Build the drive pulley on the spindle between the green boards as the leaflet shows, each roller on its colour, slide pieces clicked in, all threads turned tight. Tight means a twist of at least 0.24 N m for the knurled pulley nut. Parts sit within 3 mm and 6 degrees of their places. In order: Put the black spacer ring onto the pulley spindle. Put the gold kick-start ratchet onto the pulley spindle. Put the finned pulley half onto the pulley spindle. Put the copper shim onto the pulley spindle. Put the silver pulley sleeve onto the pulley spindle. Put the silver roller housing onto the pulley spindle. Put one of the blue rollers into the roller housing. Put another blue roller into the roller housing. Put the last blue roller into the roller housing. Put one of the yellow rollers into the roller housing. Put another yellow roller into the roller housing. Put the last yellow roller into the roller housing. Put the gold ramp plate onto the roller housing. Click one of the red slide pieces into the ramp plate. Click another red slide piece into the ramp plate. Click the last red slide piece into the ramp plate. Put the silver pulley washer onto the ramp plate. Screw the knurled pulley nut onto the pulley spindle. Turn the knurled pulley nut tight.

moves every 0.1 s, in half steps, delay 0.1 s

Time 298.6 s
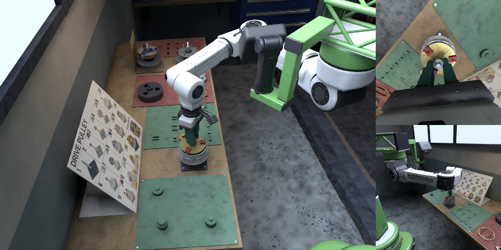C543 R495703446500600500454500411025e553633504

R500508500
hold
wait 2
R502498500500500500511
hold
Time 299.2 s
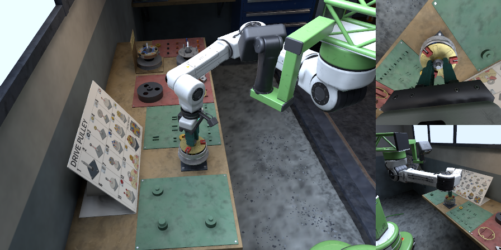C543 R495705446500600500454500411025e553634504

R500500500
hold
hold
hold
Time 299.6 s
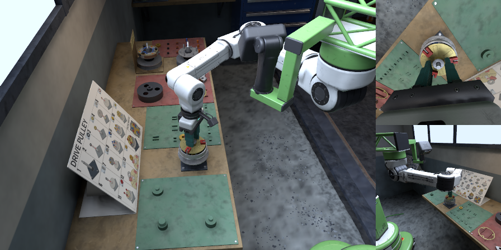C543 R495705446500600500454500411036e553635504

hold
hold
R500484502
R497468508500498500500e504490502
R489458535500490500500
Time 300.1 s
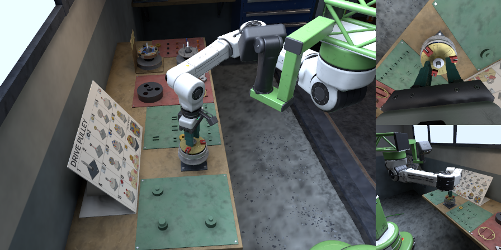C543 R495702446500600500454500411036e553634505

R479458564500482500500
R471474588500478500500
R467498597500476500512
R470534586500478500500
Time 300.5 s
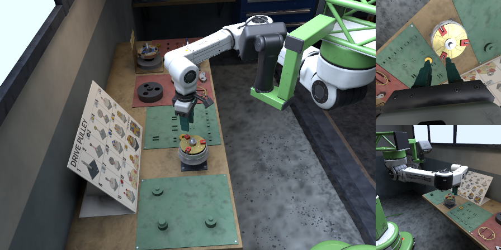C543 R489696463500600500468500405036e559630507

R477566568500482500500
R485588545502488500500
R492594527502492502500
R497586510
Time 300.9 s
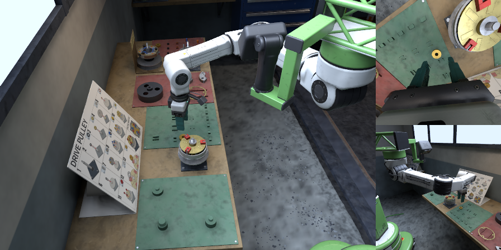C543 R486713474500600500478500402048e560639507

R498572506
R500548502500500500500
R500528500
R502512498
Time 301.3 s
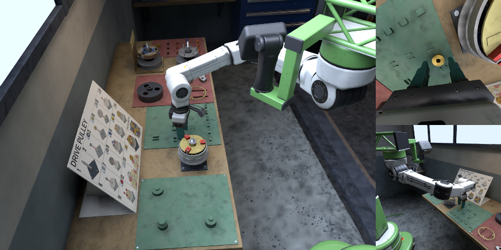C543 R485724475500600500478500402048e559646506

R500504498
R500500500
hold
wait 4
R500510500
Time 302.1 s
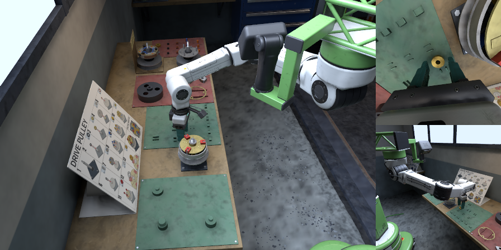C543 R485725475500600500478500402048e559646506

R500520502500500500477e500518498
R500524502e502522498
R500520500
hold
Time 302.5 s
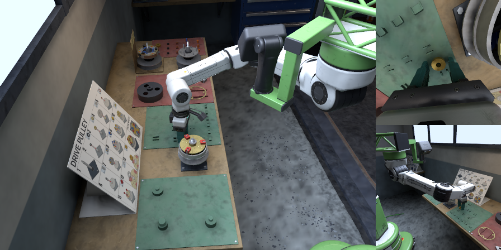C543 R485729475500600500478500402048e559649506

hold
hold
hold
hold
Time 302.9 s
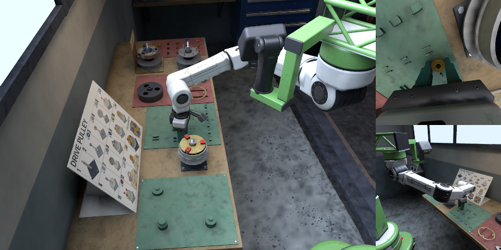C543 R485730475500600500478500402032e559650505

hold
R500482500
R502458498500500502490
R504422494
R507398485
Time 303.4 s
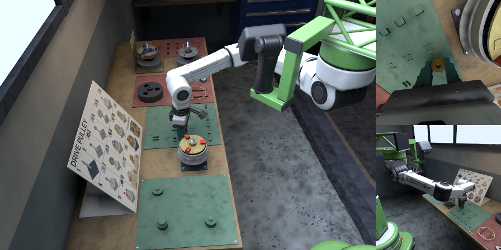C543 R486724475499600500478500402032e559647506

R510386467
R518392445500500498500
R528416418
R533446401
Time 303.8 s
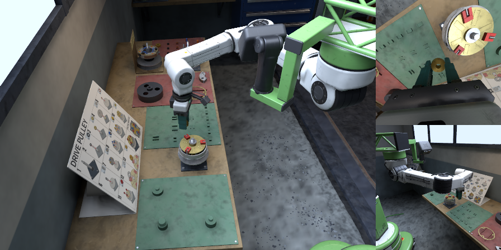C543 R488701466499600500478500402032e560634508

R531472405
R526490422e471504486
R518506450e481514491
R508514473e490512497
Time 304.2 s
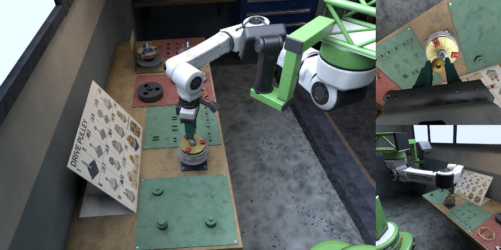C543 R495697447500600500478500402032e554631505

R503510490
hold
R500500500
hold
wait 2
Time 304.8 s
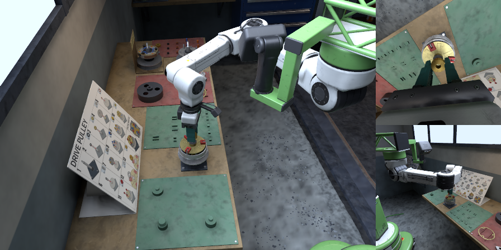C543 R495698446500600500478500402032e553632505

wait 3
R500508500
R500516500
R500518500
R500514500500502500500
R500508500
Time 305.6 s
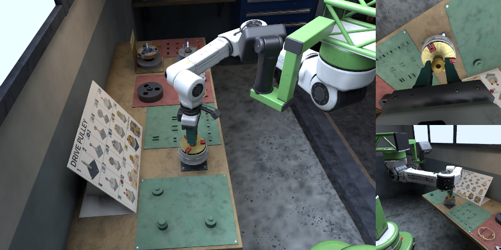C543 R495701446500600500478500402032e553634505

R500502500500500500500
hold
hold
R500502500500548500504
R500502500500596500500
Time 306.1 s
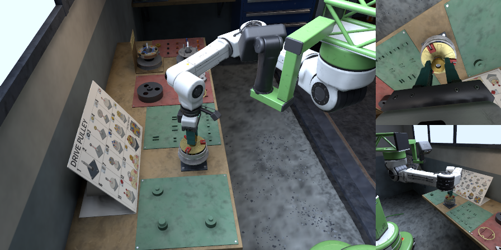C543 R495702446500600500474500403032e553634504

R500502500500616500500
R500502500500618500500
R500502500500618500500e500516498
R500502500500618500500
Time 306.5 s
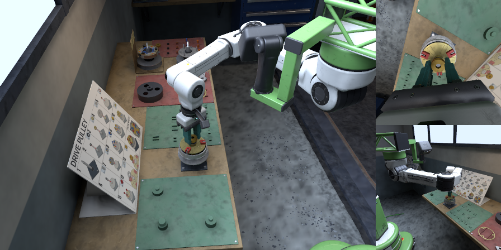C543 R495702446500600500417500445032e553634505

R500502500500618500500
R500502500500618500500
R500502500500618500500
R500502500500618500500
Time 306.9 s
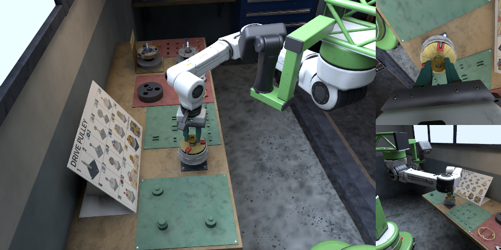C543 R495702446500600500407500537032e553637505

R500502500500620500500
R498502500500620500500e500518498
R498502500500618500500
R498502500500612500500
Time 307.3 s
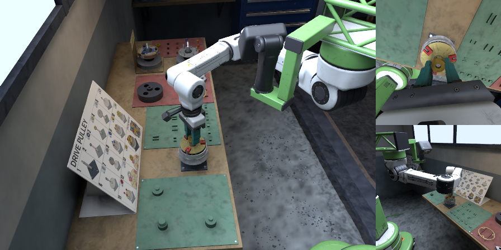C543 R495702446500600500468500595032e554640504

R498500500500586500500
R498500500500558500500
R498500500500544500500
R498500500500540500500
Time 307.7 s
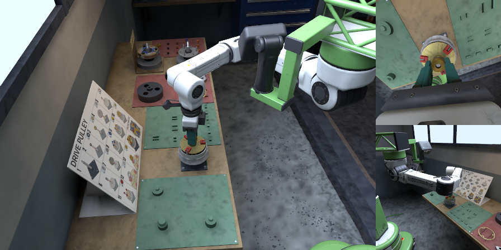C543 R496702446500600500523500597032e554641504

R498500500500540500500
R498500500500544500500
R498500500500572500500
R498500500502600500500e502520500
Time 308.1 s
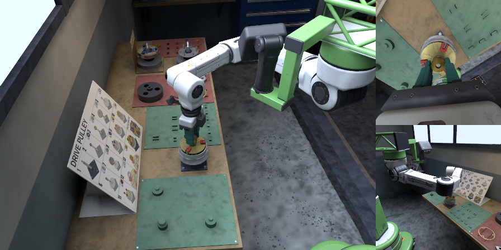C543 R495702446500600500548500588032e554641504

R498500500502614500500
R498500500500618500500
R500500500500618500500
R500502500500618500510
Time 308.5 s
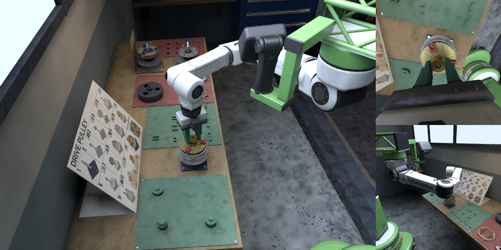C543 R495702446500600500596500529032e554645504

R500502500500618500508
R500502500500610500500
R500500500500570500500
R500498500500528500500
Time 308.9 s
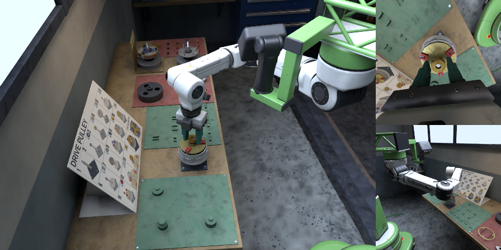C543 R495703446500600500582500442042e555649504

hold
hold
hold
hold
R500500500500452500500
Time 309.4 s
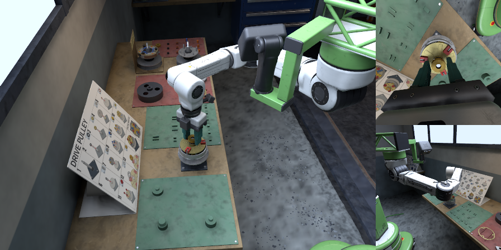C543 R495702446500600500578500438040e555649504

R500500500500406500500e498492500
R500498500500388500500
R500498500500386500500
R500500500500386500500
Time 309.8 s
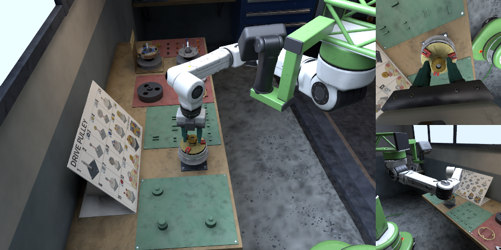C543 R495702446500600500600500507040e554646504

R500500498500386500500
R500498500500386502500
R502498500500386500500
R502500500500386500500
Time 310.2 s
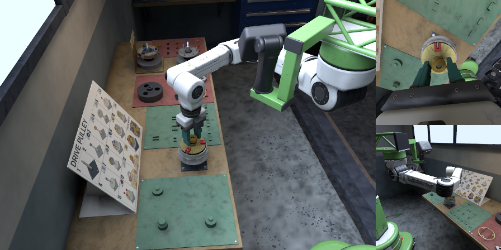C543 R495702446500600500569500572040e554643504

R500500500500386500500e500490502
R500500500500386500500
R500500500500386500500
R500498500500386500500
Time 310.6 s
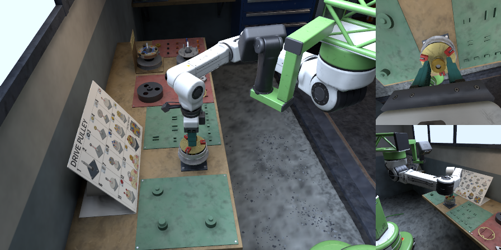C543 R495703446500600500483500599040e553639504

R500498500500386500500
R500498498498384500500e500494500
R500500498500384500500
R500500500500386500500
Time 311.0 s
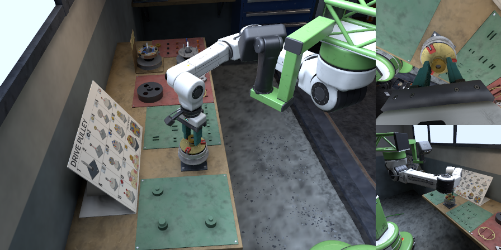C543 R495702446500600500421500561040e553637504

R500500500500386500500
R500500502500386500500
R502500500500386500500e500496500
R502498500500386500500
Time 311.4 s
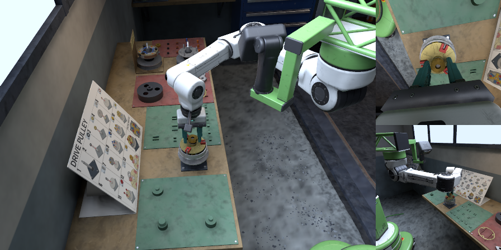C543 R495703446500600500402500483040e553635504

R500498500500386500500
R500498500500386500500
R500500500500386500500
R500500500500386500500
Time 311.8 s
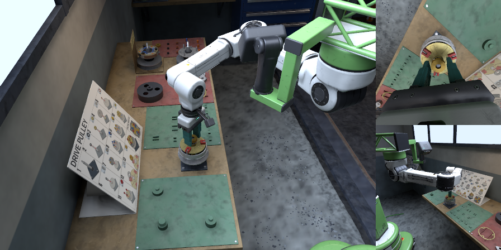C543 R495702446500600500456500410040e553634505

R500500500500386500486e498498498
R500500500500386500500
R500498500500394500500
R500498500502432500500
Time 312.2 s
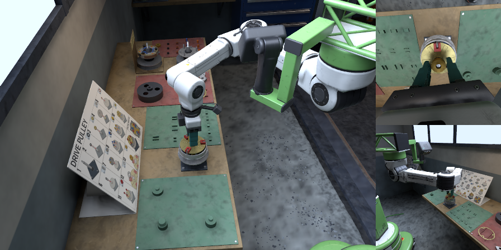C543 R495702446500600500535500406037e553633505

R502500498502474500500
R500500500
R500500500500500500500
R500500500500500500493
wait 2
R500500500500546500500
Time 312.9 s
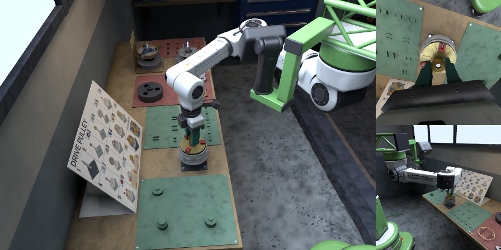C543 R495702446500600500546500411033e553632504

R500500500500594500500
R500500500500614500500
R500500500500608500500
R500500500500582500500e502516500
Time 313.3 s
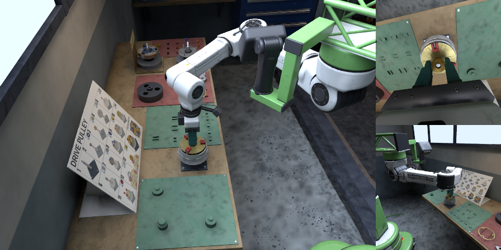C543 R495702446500600500484500401033e553632504

R500500500500556500500
R500500500500542500500
R500500500500538500500
R500500498500538500500
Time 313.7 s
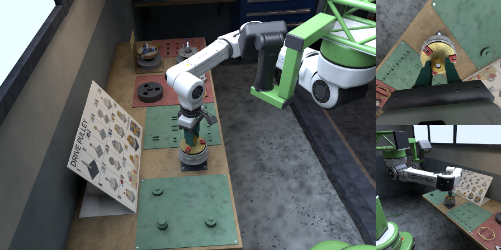C543 R495703446500600500445500416033e553635504

R500500498500542500500
R500500498500568500500
R500500498500596500500
R500500498500610500500
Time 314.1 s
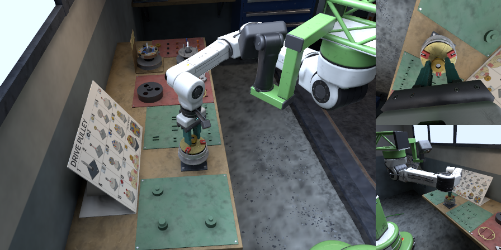C543 R495703446500600500421500439033e553635504

R500500498500614500500
R500500498500614502500
R500500498500614502500
R500500498500614500500
